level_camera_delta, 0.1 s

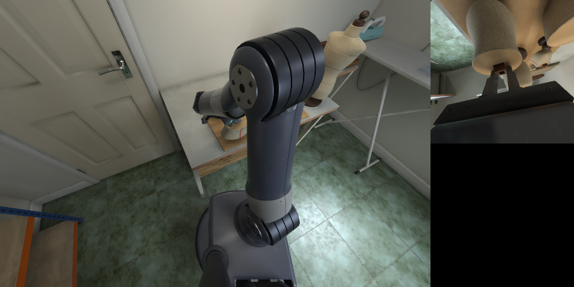R 101 525 466, 62 71 33, -47 0 88, 21. Base. Camera 663, 0 85 53, 100 0 0

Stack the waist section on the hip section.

R507450492501501500479
